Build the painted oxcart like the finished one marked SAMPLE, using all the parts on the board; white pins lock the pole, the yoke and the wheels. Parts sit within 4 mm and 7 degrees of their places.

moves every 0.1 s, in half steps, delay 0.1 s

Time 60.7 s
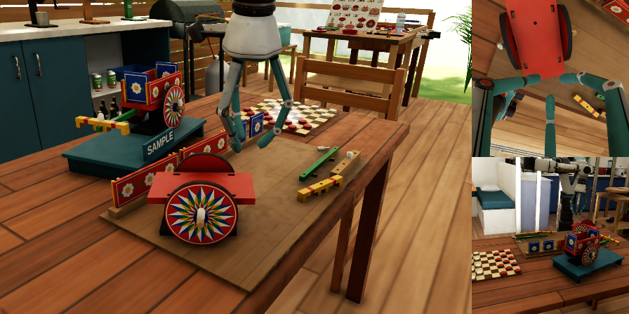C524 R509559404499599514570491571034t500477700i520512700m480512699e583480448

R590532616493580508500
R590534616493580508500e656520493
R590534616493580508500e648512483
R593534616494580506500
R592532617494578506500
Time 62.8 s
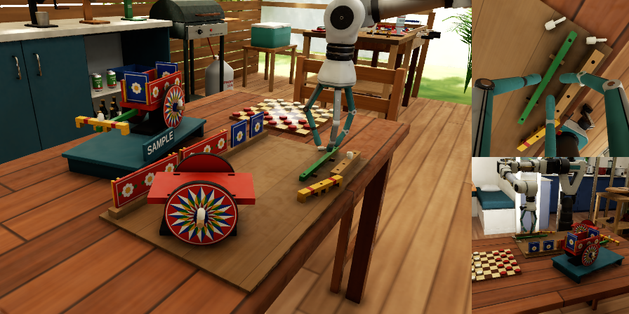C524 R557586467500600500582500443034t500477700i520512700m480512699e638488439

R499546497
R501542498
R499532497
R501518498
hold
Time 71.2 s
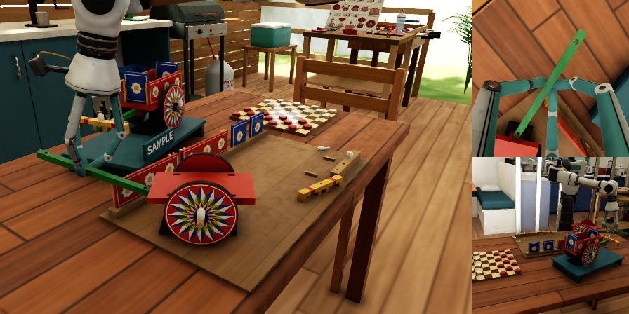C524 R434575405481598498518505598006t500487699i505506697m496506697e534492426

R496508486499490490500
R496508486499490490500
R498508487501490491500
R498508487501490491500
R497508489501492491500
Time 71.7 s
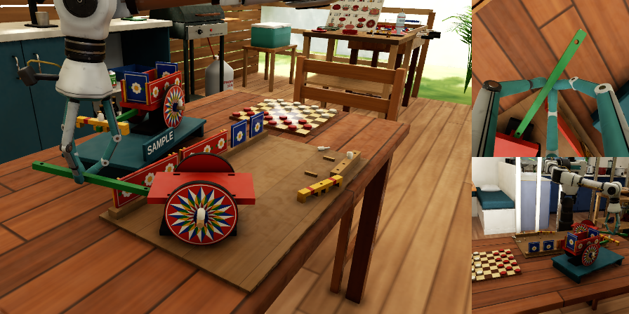C524 R433577403488599496511505599006t500487699i505507697m497507697e529494422

R498508487499490490500
R498508487499490490500
R499508486499490490500
R501508487501490491500
R499508486501490491500
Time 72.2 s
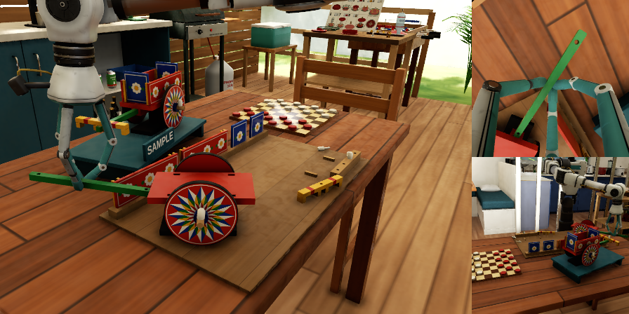C524 R433579400495600495504506600006t500487699i505507697m497507697e525495417

R501508487501492491500
R500508488501492491500
R503506490
R507502492
R510500494
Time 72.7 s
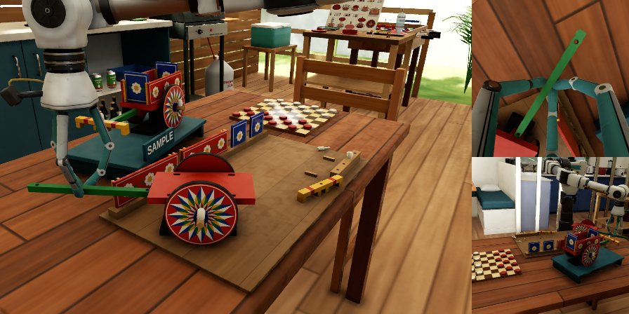C524 R434581399500600495500505600006t500487699i505507697m497507697e522496413

R511498497
R508498498
hold
R504498498
hold
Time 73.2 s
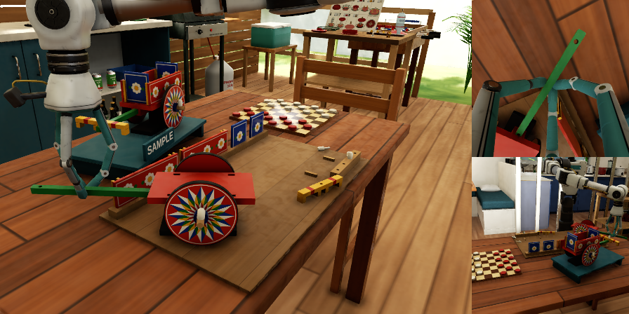C524 R435581398500600495500505600006t500487699i505507697m497507697e523496415

hold
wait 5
R513498498
R526498499
R540498498
R549498498
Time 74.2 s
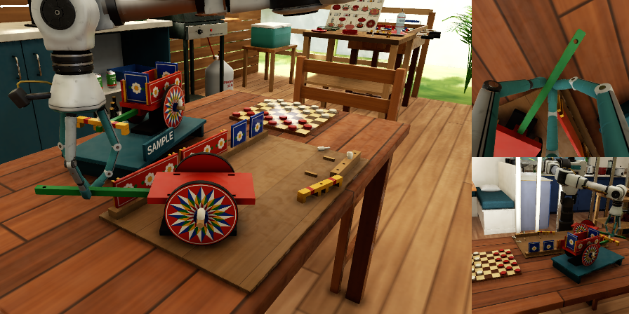C524 R438582398500600495500505600006t500487699i505507697m497507697e526496418

R554498499
R554498499
R547498499
R536498498
R527498497
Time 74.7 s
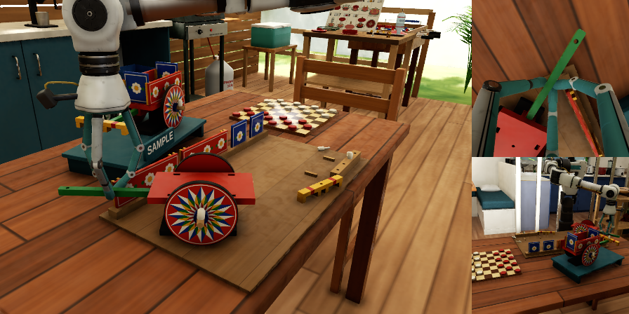C524 R448582399500600495500505600006t500487699i506507697m497507697e533495425

R522498499
R515496497
hold
hold
hold
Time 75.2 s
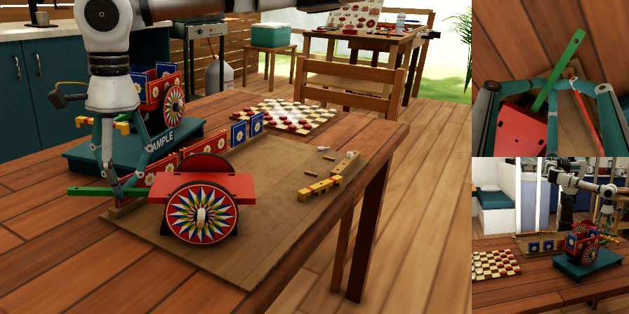C524 R451582399500600495500505600006t500487699i506507697m497507697e535495427

Rt500513495i490492495m509490495
Rt500504499i497497499m503497499
Rt500499500i501500500m499500500
Rt500499500i501501500m499501500
Rt500499500i501501500m498501500
Rt500498500i501501500m498501500
R499498497t500495500i505502500m492503500
Rt500493500i509503501m489503501
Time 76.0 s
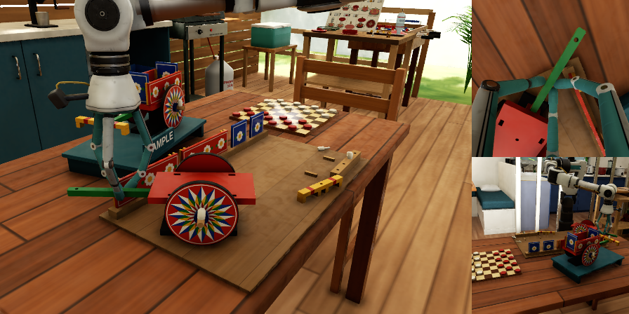C524 R451582399500600495500505600013t500483699i508509698m494509698e535495427

Rt500496500i509502501m490502501
Ri506501501m494501501
R501496498m497500501
R501486498i502500501m498500501
R501468498t500502500i500499501m500499501
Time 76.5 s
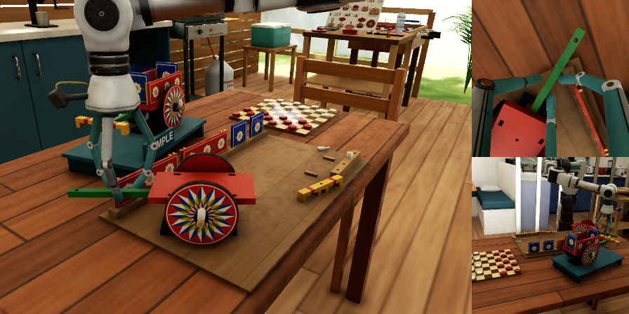C524 R451582399500600495500505600030t500478699i518511699m482511699e535495427

R504440500t500504499i495497499m505497499
R511416504t500501500i499499500m501499500e511454513
R532394516500502500500e534440529
R559388529500504500500
R590404547501506498500
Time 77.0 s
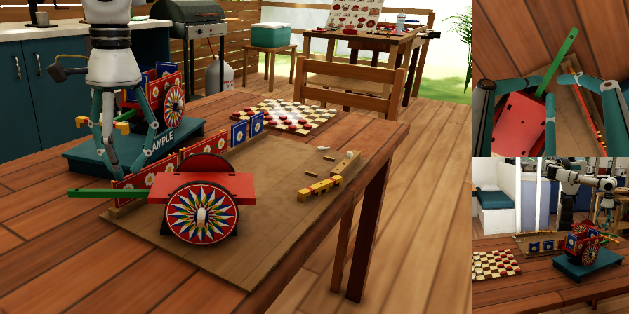C524 R454567400500600495500505600027t500480699i517510700m483510699e540485431

R616432560503508499500
R630464567503508499500
R639490571503508499500
R641506572501508498500
R641518572502508497500
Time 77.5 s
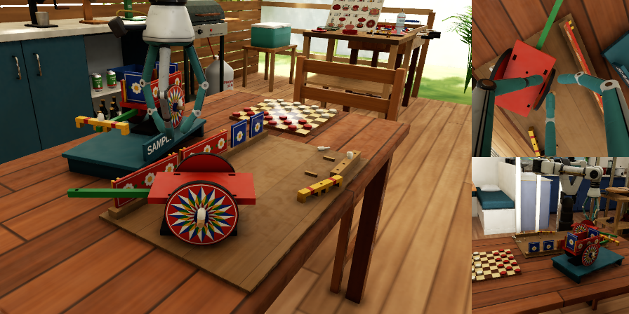C524 R478557414499600497505503600027t500480699i518510700m483510699e567481444

R639522571502508497500
R639522571504508498500e645506521
R639522571503508499500e648504511
R640522569503508499500
R640522569503508499500
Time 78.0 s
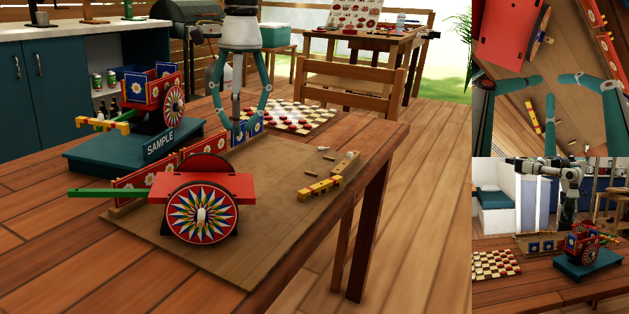C524 R507562430500600498511502599027t500480699i518510700m483510699e597482449

R639524571503508499500
R639522571503506499500
R639522571
R639524571501504498500
R639526571501502498500
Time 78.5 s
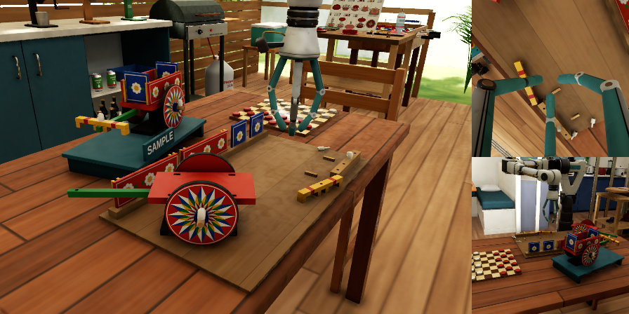C524 R536567445499600500516500599027t500480699i518510700m483510699e628485443

R638528572
R635534570
R623540564
R605548554
R575546538
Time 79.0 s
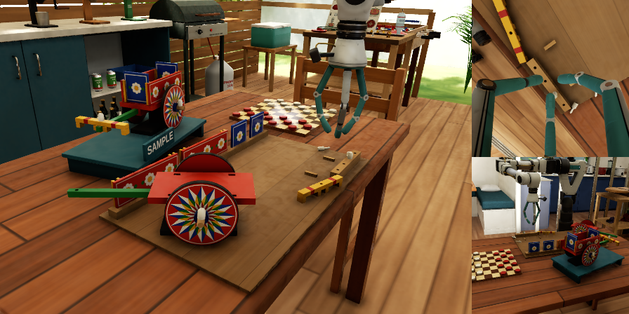C524 R563575460500600500516501599027t500480699i518510700m483510699e648486433

R547538522
R522522510
R511510502
hold
hold
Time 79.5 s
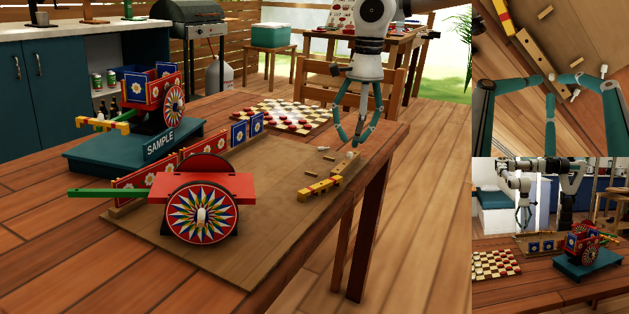C524 R571581464500600500516500599027t500480699i518510700m483510699e651486431

hold
hold
hold
R498496496
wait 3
R497508501
R496522502
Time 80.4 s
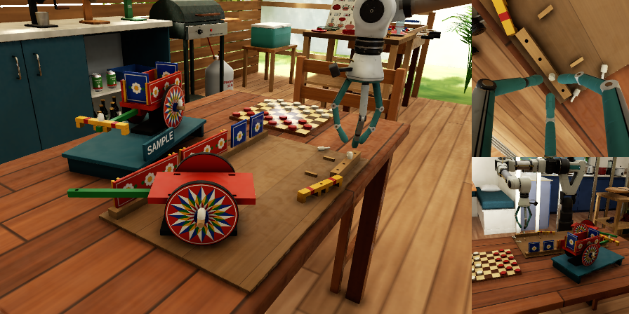C524 R571581464500600500516500599027t500480699i518510700m483510699e651486431

R496534502
R498536499
R499534497
R499528497
R499518497
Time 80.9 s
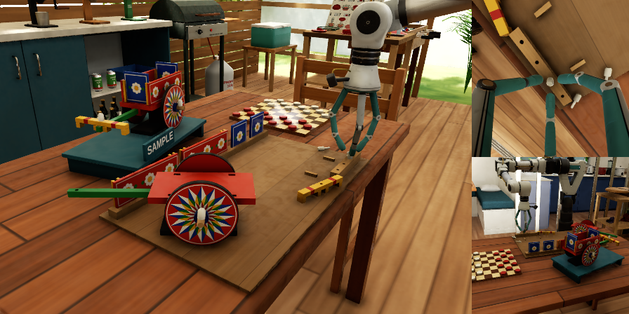C524 R571588465500600500516500599027t500480699i518510700m483510699e649487433

hold
hold
Rt500502500i497499500m502499500
Rt500505500i495498500m504498500
Ri495498500m504497500
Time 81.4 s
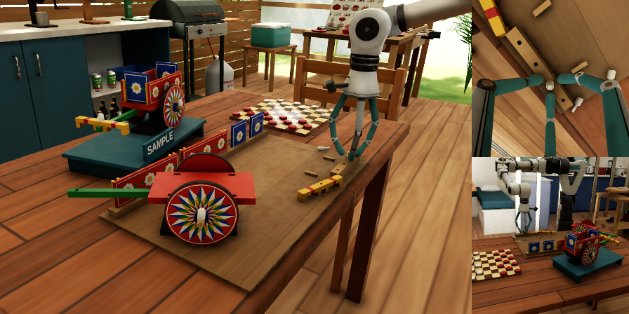C524 R571590465500600500516500599025t500481699i516509700m484510699e648487433

Rt500505500i495497500m504497500
Rt500505500i495497500m504498500
Rt500505500i495497500m504498500
Rt500505500i495497500m504498500
Rt500501499i498498499m502499499
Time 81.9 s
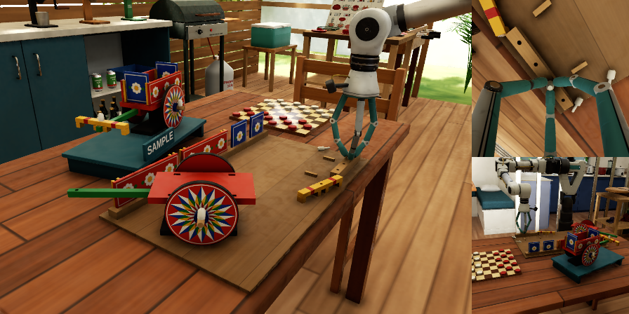C524 R571590465500600500516500599010t500489700i509506700m489506700e648487433

Rt500505498i493496497m507496497
Rt500509496i488493494m512493494
Ri487493494m512493495
Rt500509497
hold
